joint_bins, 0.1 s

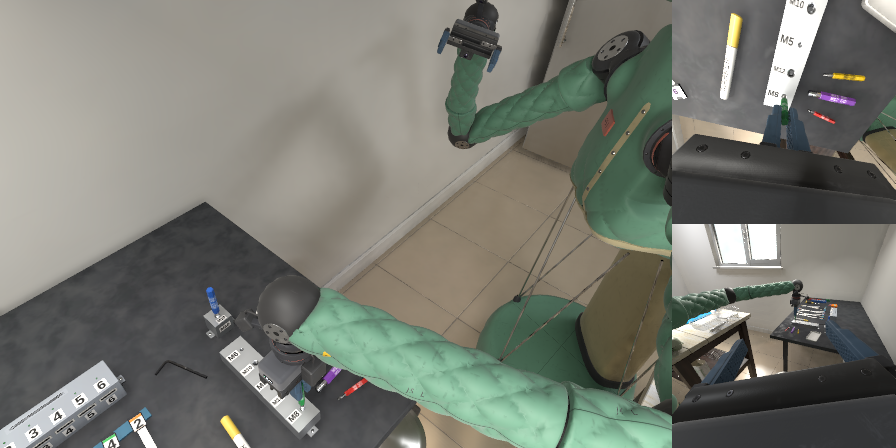R joints 39 25 -9 144 -95 69 -9, 513 -55 365, 23 97 -7, 95 -21 22, 110. L joints 76 71 -69 87 85 -97 163, 773 656 101, 0 0 -100, -53 -85 0, 9. Torso joints 592. Camera 661 1010 798, 11 -73 -68, -99 -14 -1

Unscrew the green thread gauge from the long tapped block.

128 128 128 128 128 128 128 255 128 128 128 128 128 128 128 18 128
